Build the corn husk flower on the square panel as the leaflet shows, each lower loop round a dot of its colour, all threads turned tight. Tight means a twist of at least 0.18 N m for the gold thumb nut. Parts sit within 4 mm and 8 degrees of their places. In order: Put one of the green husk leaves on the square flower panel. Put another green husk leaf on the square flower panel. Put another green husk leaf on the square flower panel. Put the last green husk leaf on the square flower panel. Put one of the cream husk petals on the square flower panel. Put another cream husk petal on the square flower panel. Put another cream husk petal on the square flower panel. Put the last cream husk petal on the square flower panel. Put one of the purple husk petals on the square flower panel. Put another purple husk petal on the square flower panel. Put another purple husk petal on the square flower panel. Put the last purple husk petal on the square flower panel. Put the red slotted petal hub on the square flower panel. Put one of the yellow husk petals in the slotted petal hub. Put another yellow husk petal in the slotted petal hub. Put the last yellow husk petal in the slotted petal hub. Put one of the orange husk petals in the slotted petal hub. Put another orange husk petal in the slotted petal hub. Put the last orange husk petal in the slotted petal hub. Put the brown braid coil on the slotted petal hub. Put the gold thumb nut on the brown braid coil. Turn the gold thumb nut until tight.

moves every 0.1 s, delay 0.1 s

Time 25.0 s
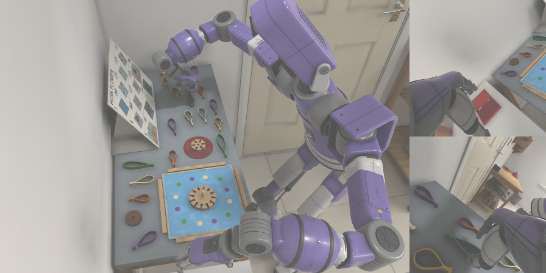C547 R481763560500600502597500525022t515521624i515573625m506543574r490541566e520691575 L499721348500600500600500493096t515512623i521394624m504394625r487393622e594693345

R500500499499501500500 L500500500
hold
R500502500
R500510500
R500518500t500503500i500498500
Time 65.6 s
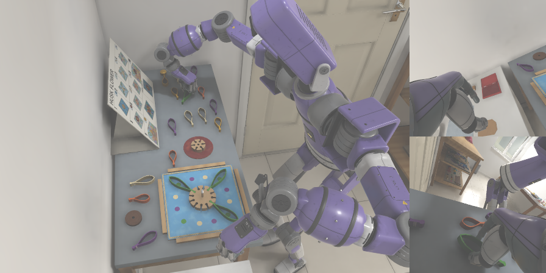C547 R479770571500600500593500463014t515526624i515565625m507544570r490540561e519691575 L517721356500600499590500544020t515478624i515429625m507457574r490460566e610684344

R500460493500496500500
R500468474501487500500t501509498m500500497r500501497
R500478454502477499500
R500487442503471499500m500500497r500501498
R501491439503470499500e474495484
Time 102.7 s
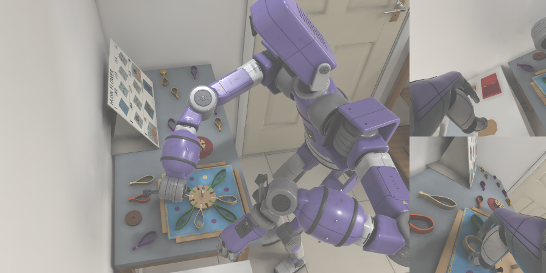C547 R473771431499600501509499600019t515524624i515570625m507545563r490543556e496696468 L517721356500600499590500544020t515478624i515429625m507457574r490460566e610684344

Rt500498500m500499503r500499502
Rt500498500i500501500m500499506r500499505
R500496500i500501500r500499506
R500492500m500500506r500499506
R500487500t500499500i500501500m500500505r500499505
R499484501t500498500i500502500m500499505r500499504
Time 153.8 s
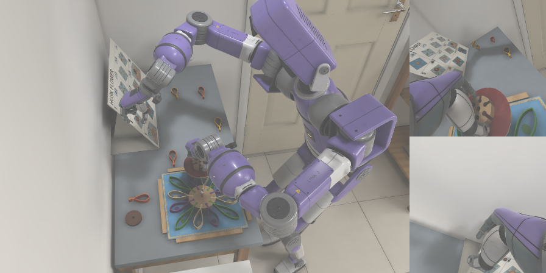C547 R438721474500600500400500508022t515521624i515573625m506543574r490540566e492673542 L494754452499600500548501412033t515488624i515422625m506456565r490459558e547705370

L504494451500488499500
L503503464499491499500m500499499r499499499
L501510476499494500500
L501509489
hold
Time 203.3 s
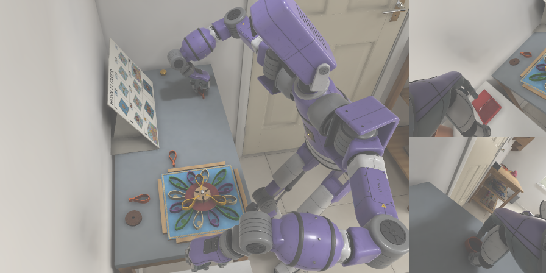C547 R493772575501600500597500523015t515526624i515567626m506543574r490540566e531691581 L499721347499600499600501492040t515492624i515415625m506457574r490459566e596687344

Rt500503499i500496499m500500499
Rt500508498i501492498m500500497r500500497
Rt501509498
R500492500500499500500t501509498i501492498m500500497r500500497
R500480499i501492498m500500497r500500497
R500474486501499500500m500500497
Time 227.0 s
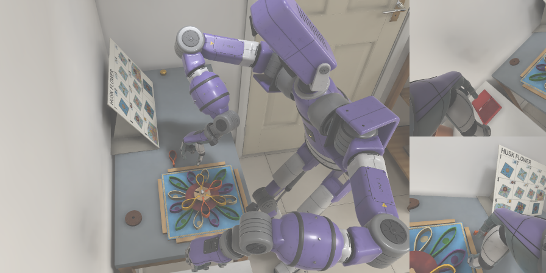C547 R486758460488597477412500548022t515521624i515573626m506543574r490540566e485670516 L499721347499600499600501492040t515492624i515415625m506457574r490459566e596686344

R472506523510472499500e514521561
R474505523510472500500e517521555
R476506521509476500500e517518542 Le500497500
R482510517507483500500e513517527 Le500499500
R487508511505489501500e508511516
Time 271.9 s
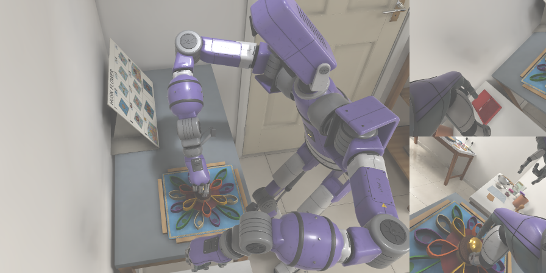C547 R496759429500600499526499403017t514525625i515569625m507545564r490543556e484677518 L499721347499600499600501492040t515492624i515415625m506457574r490459566e596686344

R501501501501472500500t500498500i500502500
R500500500500464500500t500495500i500504500m500500502r500499502
R500500499499459500500t501496500m500499506r500499505
R500500499500461500500m500498507r500498506
R500500500500468500500m500499507r500498506
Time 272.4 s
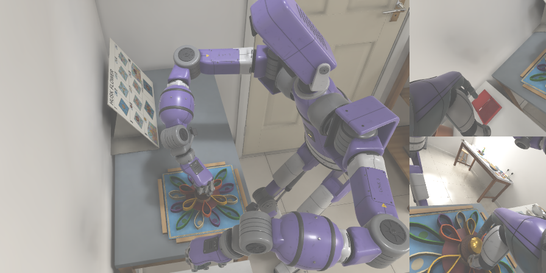C547 R496759429500600499577500437024t514520625i515573625m507544566r490542559e483689513 L499721347499600499600501492040t515492624i515415625m506457574r490459566e596686344

R500500500500477500500t500505500i500497500m499500506r500499506
R500500500500488500500t500506500i500495500
Rt500506500r500500502
Rt500505500i500495500m500500501
Rt500502500i500495500
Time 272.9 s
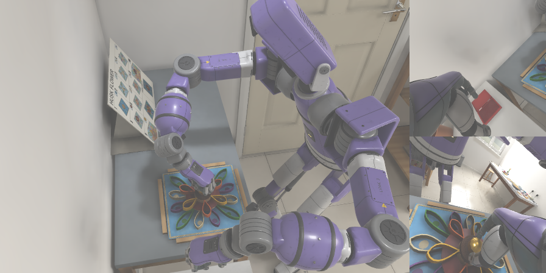C547 R496759429500600499592499461016t515525625i515569625m506543574r490540566e483692505 L499721347499600499600501492040t515492624i515415625m506457574r490459566e596686344

Rt500499500i500495500
Rt501505499i501495499
Rt501512497i501491497m500500498r500500497
R500501500500501500500t502517496i502487496m500500497
R500500500500508500500m500500497r500500497
R500500500500517500500t501515496i502487497m500500497r500500497
R500500500500528500500m500500497r500500497
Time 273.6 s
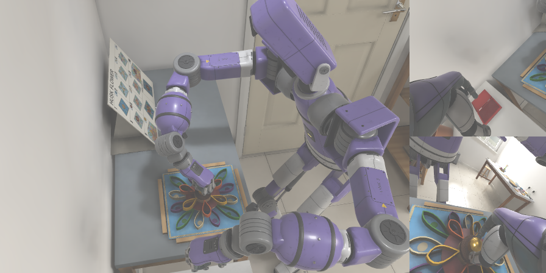C547 R496759429500600500589500454013t515527624i516567625m506543571r490540563e483692506 L499721347499600499600501492040t515492624i515415625m506457574r490459566e596686344

R500500500500537500500m500500497r500500497
R500500500500541500500
R500500500500539500500t502514496m500500497r500501497e502471517
R500500500499532500500
R500500500499523500500
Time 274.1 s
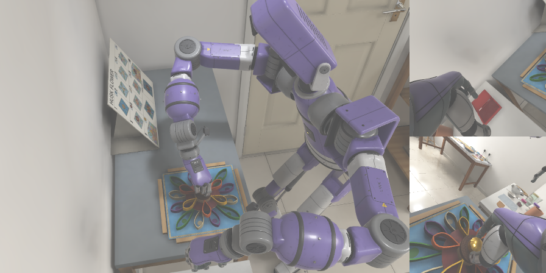C547 R496759429499600500546501411013t514527624i516568625m506543567r490540559e484683517 L499720348499600499600501492040t515492624i515415625m506457574r490459566e596686344

R500500500500513499500t503514496i501486496m500501497r500501498
hold
R500500500
Rm500501499r500501499
Rt502511498i502490498
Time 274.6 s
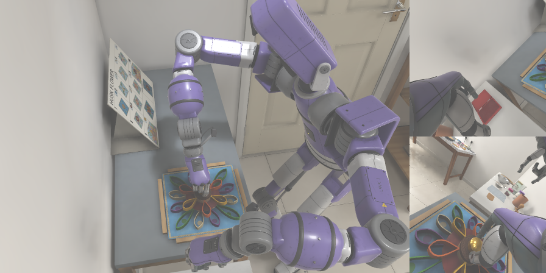C547 R496759429500600500525500403014t515527624i515567625m506545563r490542556e484676517 L499721347499600499600501492040t515492624i515415625m506457574r490459566e596686344

Rt501504499i501497499
R500499500500499500500t500499500i500501500m500499501r500499501
R500500500500491500500t500499500
R500500499500482500500t500498500i500501500
R500500499500472500500t500498500i500502500
R500501500500463500500t500495500i500505500m500500501r500500501
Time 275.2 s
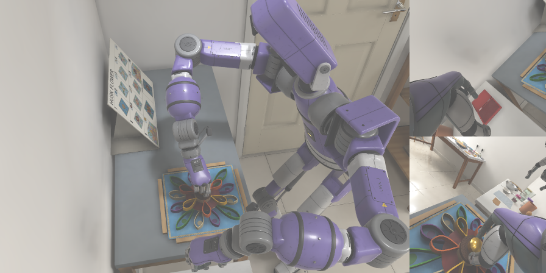C547 R496759429500600500543500410017t515525624i515570625m506544564r490542556e484681518 L499721348499600499600501492040t515492624i515415625m506457574r490459566e596686344

R500501500500460500500t500494500m500499505r500499505
R500500500500460500500t500496500m500500506r500499505
R500499499500468500500m500500506r500499506
R500500499500477500500t500504500i500497500m500500507r500500506
R500500500500488500500t500506500i500495500m500500505
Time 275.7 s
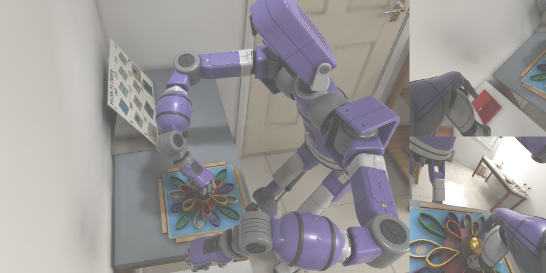C547 R496759429501600500589499455025t515519624i515574625m506544570r490540563e483691507 L499721347499600499600501492040t515492624i515415625m506457574r490459566e596686344

Ri500495500
Rt500505500i500495500
Rt500501500i500495500
Ri500498500
R500501500t501506498i501494498m500500499r500500499
Rt501512497i502489497m500500497r500500497
R500500500500501500500t501515496i502486496
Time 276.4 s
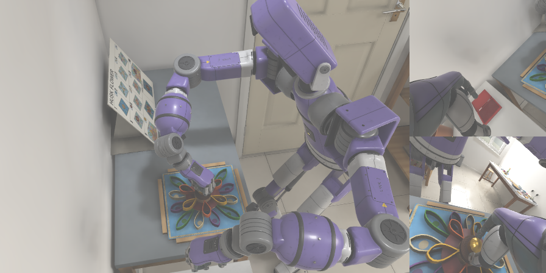C547 R496759429501600500592499461016t515525624i515568625m506543574r490541566e484692504 L499721347499600499600501492040t515492624i515415625m506457574r490459566e596686344

R500500500500508500500m500500497r500500497
R500500501500517500500m500500497r500500497
R500500501500528501500m500500497
R500500500500537500500m500500497r500500497
R500500500500540500500
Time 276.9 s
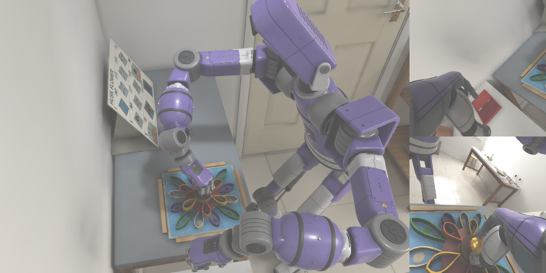C547 R496759429500600500575500434014t514526624i516567625m506544569r490541561e483690510 L499721347499600499600501492040t515492624i515415625m506457574r490459566e596686344

R499500500500539500500t504513497m500500497r500501497e501472515
R500500500499533500500
R500499500499524500500m500500497r500501497
R500500500500513499500 L499498500500500500500
hold
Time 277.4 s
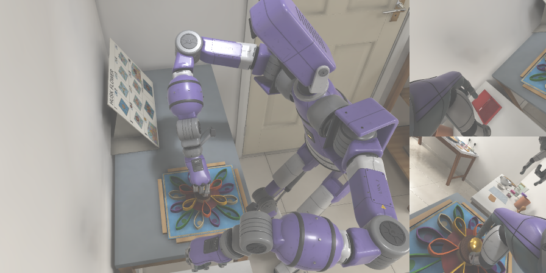C547 R496759429499600499526500404015t515526624i516567625m506544565r490542557e484677517 L499720347499600499600501492040t515492624i515415625m506457574r490459566e596688344

Rt503514497m500501498r500501499
hold
Rt502510498i500491498m500501499
R500499500t501503499i500497499m500500501
R500499500500498500500t500499500i500501500m500499501r500499501
R500500500500491501500t500499500i501501500m500499501
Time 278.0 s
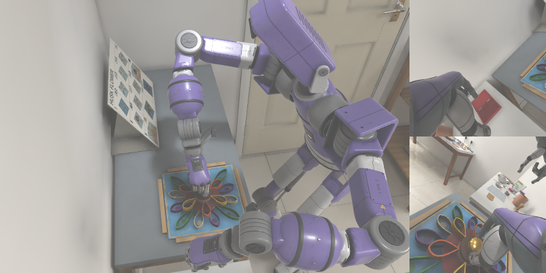C547 R496759429500600500525500403016t515525624i515568625m506545563r490543556e484676517 L499721348500600499600500492040t515492624i515415625m506457574r490459566e595688344

R500501500500483500500t500498500i500502500
R500500500500472500500t500498500i500502500
R500500500500464500500t500497500i500503500
R500500500500460500500t500497500i500502500m500500501r500500501
R500500499500460500500m500499505r500499504
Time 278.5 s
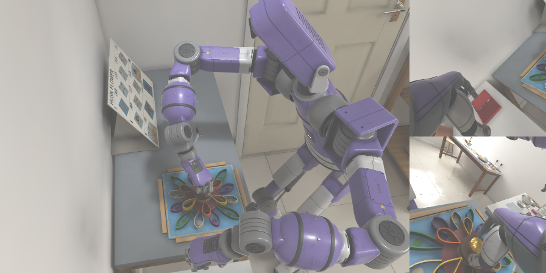C547 R496759429500600500566500425021t515522624i516572625m507544564r490542557e483687516 L499721348500600499600500492040t515492624i515415625m506457574r490459566e595688344

R500500499500467500500i500501500m500500506r500499505
R500501500500477500500t500503500i499499500m500500509r500499508
R500501500500487500500t501505500i500496500r500499506
Ri500496500
Rt500504500i500496500
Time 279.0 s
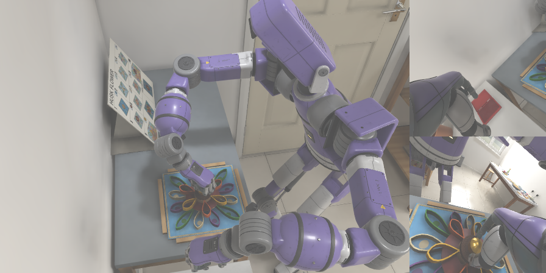C547 R496759429501600499592499462018t515524624i515570625m507543574r490540565e483692505 L499721347500600499600500492040t515492624i515415625m506457574r490459566e595687344

Rt500499500i500496500
Ri500496500
Rt500504499i500496499
Rt501510498i501492498m500500497r500500498
R499500500500502500500t501515497i502487497r500500497
R499500500500509500500i502488497m500500497
R500500501500517500500i501486496m500500497r500500497
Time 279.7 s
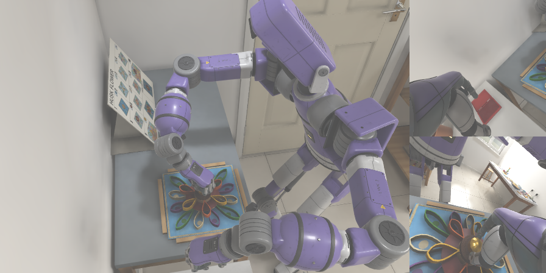C547 R496759429500600499591499459014t515526624i516567625m507543572r490540564e483692505 L499721347500600499600500492040t515492624i515415625m506457574r490459566e595688344

R500500501500528500500i501486496m500500497r500500497
R500500500500537500500t502513497m500500497
R500500500500540500500m500500497r500500497
R500500500500539500500e502471514
R500500500500533500500m500500497r500501497
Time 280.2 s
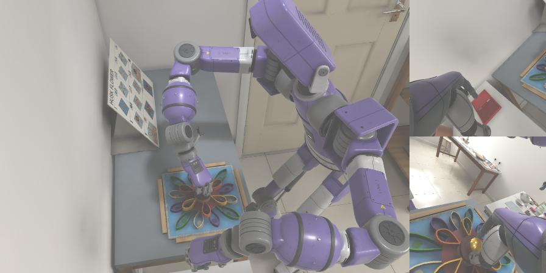C547 R496759429500600500558500419014t515526624i515567625m507543568r490540560e483687516 L499721348500600500600500492040t515492624i515415625m506457574r490459566e595688344

R500499501499523500500
R500500501499512499500
R500500500500504499500m500501498r500501499
L500500500
hold
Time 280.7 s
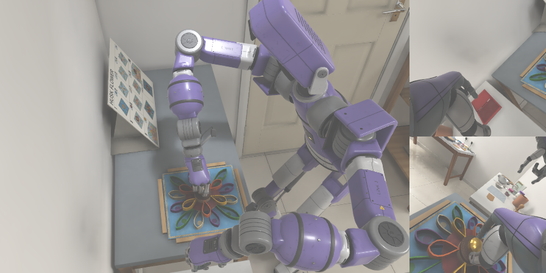C547 R496759429500600500525499403014t515526624i515567625m507544564r490541557e484676517 L499721348500600499600500492040t515492624i515415625m506457574r490459566e595688344

Rt501510498i501490498r500501499
R500499500t500504499i500497499r499500500
R500499500500499500500t500499500i500501500m500500501r500499500
R500500500500492501500t500499500i500501500r500499501
R500500500500483501500t500498500i500501500
R499501500500472500500t500498500i500502500
R500501500500464499500t500496500i500504500m500499501r500500501
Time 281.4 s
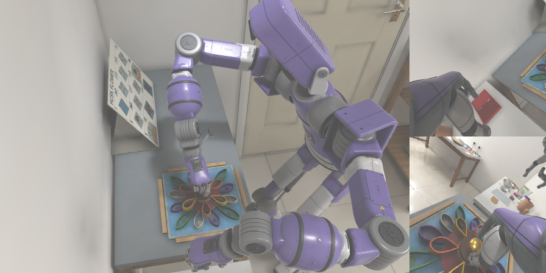C547 R496759429499600500538500407017t515524624i515569625m507544564r490541557e484680518 L499721347500600499600500492040t515492624i515415625m506457574r490459566e595688344

R500500500500459499500t500496500i500504500m500499505r500499505
R500500500500459500500m500499507r500499506
R501500500500467500500r500499506 L500500500
R501500500500476500500t500504500i500497500m499500506r500500505
R500500500500487501500t501505500i501495500
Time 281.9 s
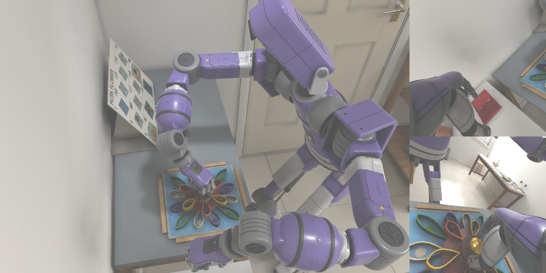C547 R496759429501600499587499451023t514520624i515573625m507543570r490540563e483692508 L499721347500600499600500492040t515492624i515415625m506457574r490459566e595688344

hold
Rt500504500i500495500
Rt500504500i500495500
Rt500499500i500499500
Rt501504499i501495499m500501499r500500499
Rt501510497i501490497m500500497r500500497
R499500500500502500500t501514496i502486496
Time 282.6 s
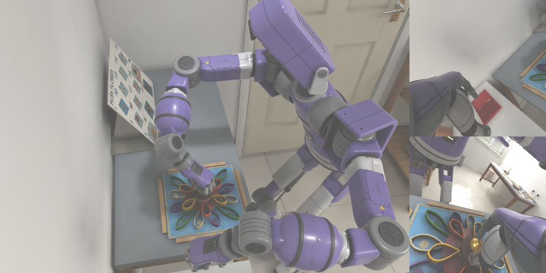C547 R496759429500600499592500462016t515525624i515568626m506543574r490540566e483692505 L499721347500600499600500492040t515492624i515415625m506457574r490459566e595688344

R499500500500509500500m500500497r500500497
R500500500500517500500t501513497i502486496m500500497r500500497
R500500500500528500500m500500497
R500500500500537500500m500500497r500500497
R500500500500540500500m500500497r500501497e502477525
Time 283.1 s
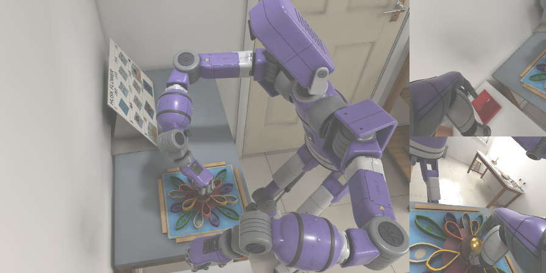C547 R496759429500600500584500445014t514526624i516567625m506543570r490540562e483691511 L499721347500600500600500492040t515492624i515415625m506457574r490459566e595688344

R500500500500539500500
R500500500499532500500i501487497m500500497r500501497
R501499501499523499500
R501499501500512499500
R500500500500504500500t504513497m500501498r500501499
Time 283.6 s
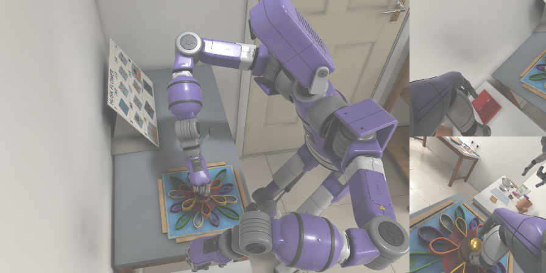C547 R496759429500600500528500404014t514526624i516567625m506543565r490542557e484677517 L499721347500600500600500492040t515492624i515415625m506457574r490459566e595688344

hold
hold
Rt502510498i501490498
R500499500500499500500t500503499i500497499
R500500500500492500500t500499500i500501500m500500501
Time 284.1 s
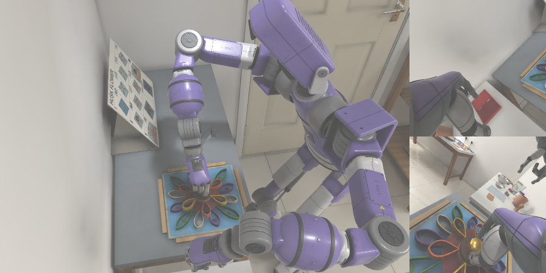C547 R496759429500600499525499403015t515526624i516567625m506544563r490543556e484675517 L499721347500600499600500492040t515492624i515415625m506457574r490459566e595688344

R499501500500483500500t500499500i500501500
R499500500501472500500t500498500i501502500
R500500500501463500500t499498500i500502500
R500500500500459500500t499496500i500503500
R500500500499460500500i500503500r500499501
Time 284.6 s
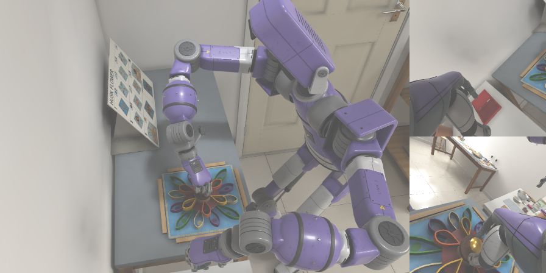C547 R496759429500600500561500421019t515523624i516570626m506544564r490543556e483687515 L499721348500600499600500492040t515492624i515415625m506457574r490459566e595688344

R500500500500468500500i500503500m500499505r500498505
R500500500500477500500t500503501i499496500m500499511r500498510
R500500499500487500500t500505500i499495500
Ri500494500
Rt500506500i500494500
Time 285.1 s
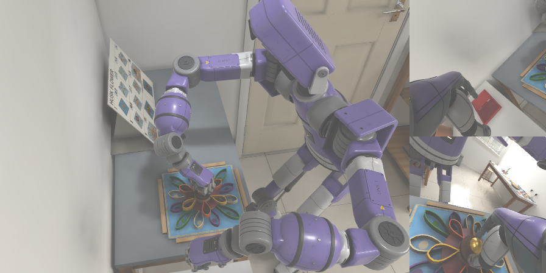C547 R496759429501600499592499461019t515523625i515570626m506543573r490540565e483692505 L499721347500600499600500492040t515492624i515415625m506457574r490459566e595688344

Rt500501500i500498500
Rt501505499i501493498m500500499r500500499
Rt502511497i502487496m500500497r500500497
Rt502514496i502484495
R500500501500502500500i502485496m500500497r500500497
R500500501500509500500t502514497m500500497r500500497
R499500501500518500500m500500497
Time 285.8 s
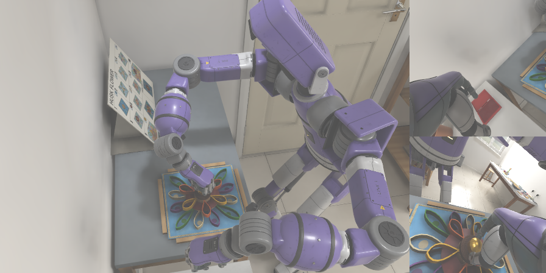C547 R496759429500600500592499461015t515526624i515567625m506543572r490540563e483692505 L499721347500600499600500492040t515492624i515415625m506457574r490459566e595688344

R499500501500528500500m500500497r500500497
R500500501500536500500m500500497r500501497
R500500500500541500500e502476525
R500500500500540500500m500500497r500501497
R500500501500533500500
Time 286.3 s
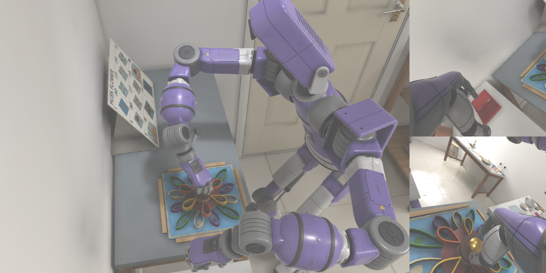C547 R496759429500600500558500419014t515526624i516567625m506544567r490541558e483686516 L499720348500600500600500492040t515492624i515415625m506457574r490459566e595688344

R501500501499523500500m500500497r500501498
R501500500499513500500
hold
Rm500501499r500501500
hold
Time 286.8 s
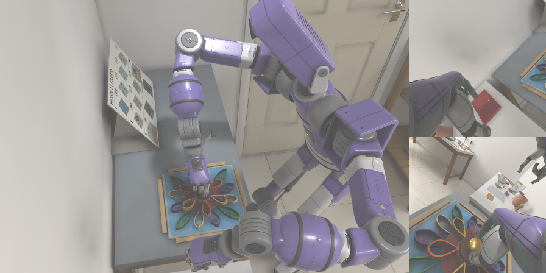C547 R496759429500600499525499403014t515526624i516567625m506544563r490542556e485675516 L499721348500600499600500492040t515492624i515415625m506457574r490459566e595688344

Rt502511497i501489497
Rt500504499i500496499
R500499500500499500500t500499500i500501500m500499501r500499500
R500500500500492500500t500499500i500501500
R500501500500483500500t500498500i500502500
R500500501500472500500t500498500i500502500
R500500500500463500500t500495500i500505500m500500501r500500501
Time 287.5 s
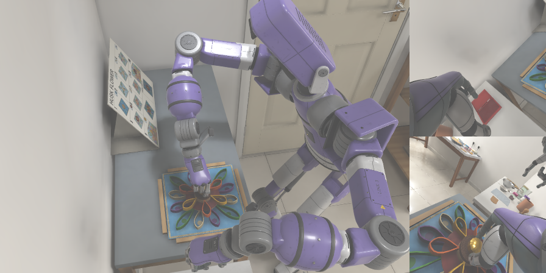C547 R496759429500600500537500407018t514524624i515569626m506544564r490542556e484680517 L499721347500600499600500492040t515492624i515415625m506457574r490459566e595688344

R500500500500459500500i500504500m500500506r500499505
R500500499500461500500t501497500r500498506
R500500499500468500500m500500506r500498507
R500500500500477500500t501504500i500497500m500500506r500499506
R500500500501487500500t500506500i500495500
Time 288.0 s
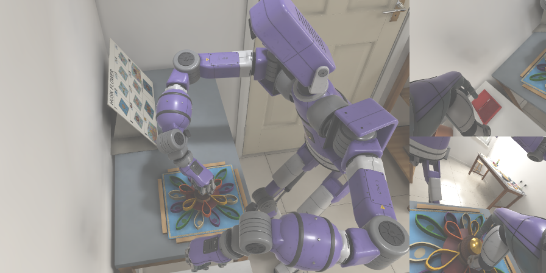C547 R496759429500600499587499451024t515519624i515574626m506543570r490540562e483691508 L499721347500600499600500492040t515492624i515415625m506457574r490459566e595688344

Ri500495500
Rt500505500i500494500
Rt500504500i500494500
Rt500500499i500499500
Rt500505498i500494498m500500499r500500499
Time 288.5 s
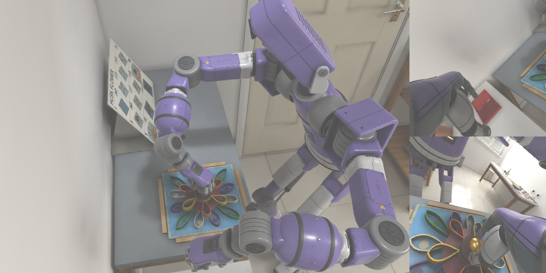C547 R496759429500600500592500462016t515525624i515568626m506543574r490540566e483692504 L499721347500600499600500492040t515492624i515415625m506457574r490459566e595688344

Rt501511497i502489496m500500497r500500497
R500500500500502500500t501515497i502485496
R500500500500509500500t501514497m500500497r500500497
R500500500500517500500i501487497m500500497r500500497
R500500501500528501500m500500497
R499500500500537501500m500500497r500500497
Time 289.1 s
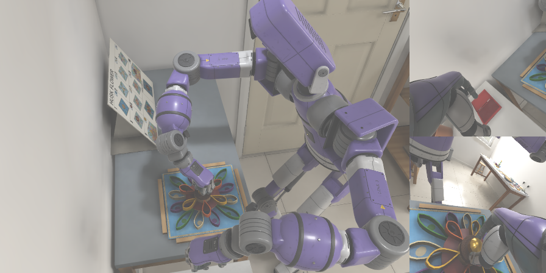C547 R496759429500600500583500445014t514526624i515566625m507543570r490540561e483691508 L499721348500600500600500492040t515492624i515415625m506457574r490459566e595688344

R499500500499540500500m500500497r500501497
R499500500499539500500e502471516
R500500500499532499500t502513497m500500497r500501498 Le500503500
R501499501499522499500e504473499
R501500500500512500500t503513497m500501498r500501498
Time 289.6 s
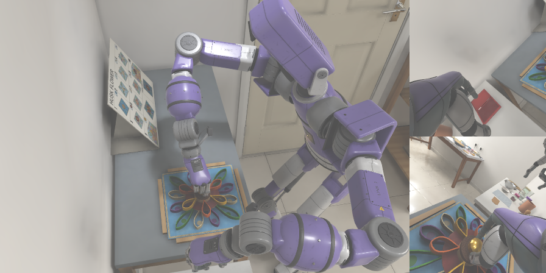C547 R496759429500600500532500405014t514526624i515567625m507543565r490541558e484679517 L499720347499600499600501492040t515492624i515415625m506457574r490459566e595689344

hold
R500499500500501500500
Rm500501499r500501499
hold
Rt502510498i502490498
Rt501503499i501497499
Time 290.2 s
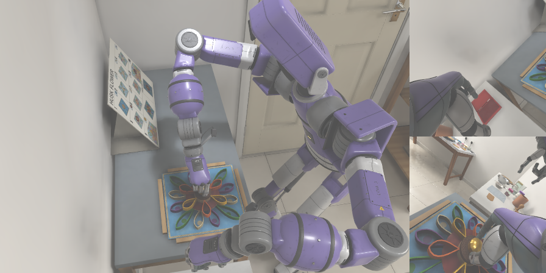C547 R496759429500600499525499403015t514526624i515567625m507545563r490543556e485674516 L499721347500600499600500492040t515492624i515415625m506457574r490459566e595689344

R500499500500499500500t500499500i500501500m500499501r500499501
R499500500500492500500t500499500
R499501500500482500500t500498500i500502500
R499501500500471500500t500498500i500502500
R500500500500463500500t500495500i500505500m500500502r500500501
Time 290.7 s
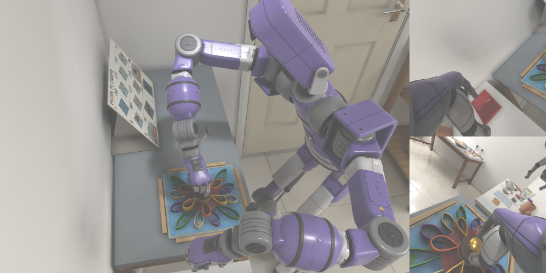C547 R496759429500600500542500409018t515524624i515570626m507544564r490542556e484680518 L499721348500600499600500492040t515492624i515415625m506457574r490459566e595689344

R501500500500459500500i500505500m500499505r500499505
R501500499500460500500m500500506r500499505
R500500499500467500500i500501500m500500506r500499506
R500500500500477501500t500504500i500496500m500500506r500499506
R500500500500488501500t500505500i500494500
